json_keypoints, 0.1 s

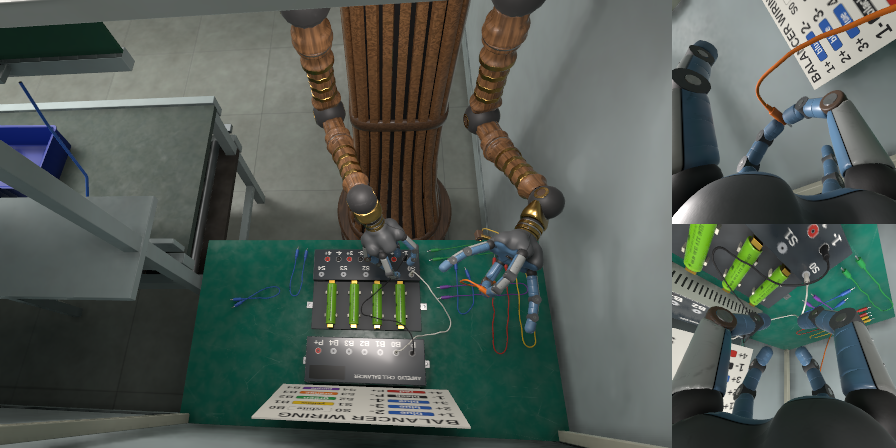R 540 -17 224, 36 35 -87, -7 93 35, 60, tips 0 -39 179, 39 0 179, 0 40 179, -40 0 179. L 704 179 492, 82 -56 -5, -16 -14 -98, 5, tips 0 12 161, 116 0 177, 1 -13 161, -115 0 177. Base. Camera 934 -63 1466, -39 -11 -92, -4 99 -10
{"right": {"points": [497.1, -59.0, 328.0, 542.4, -54.1, 210.1, 537.1, 20.3, 238.0], "thumb": [0.0, -39.3, 179.1], "index": [39.4, 0.2, 178.7], "middle": [0.2, 39.9, 178.8], "ring": [-39.7, 0.2, 179.1]}, "left": {"points": [604.6, 246.4, 498.3, 701.7, 177.1, 480.1, 705.5, 180.5, 504.1], "thumb": [0.0, 11.6, 161.4], "index": [116.5, -0.1, 176.6], "middle": [1.1, -12.5, 161.2], "ring": [-115.4, 0.0, 177.0]}, "base": [0.0, 0.0, 0.000]}

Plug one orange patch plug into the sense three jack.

{"right": {"points": [497.3, -59.0, 327.9, 542.6, -54.0, 210.0, 537.3, 20.1, 237.9], "thumb": [0.0, -38.7, 179.0], "index": [38.6, 0.2, 178.7], "middle": [0.2, 40.0, 178.8], "ring": [-39.1, 0.2, 179.0]}, "left": {"points": [606.7, 245.6, 516.4, 704.7, 176.5, 505.3, 706.2, 178.3, 525.2], "thumb": [0.0, 0.7, 152.4], "middle": [0.3, 5.0, 147.4], "ring": [-115.2, 0.0, 177.1]}, "base": [0.0, 0.1, 0.000]}
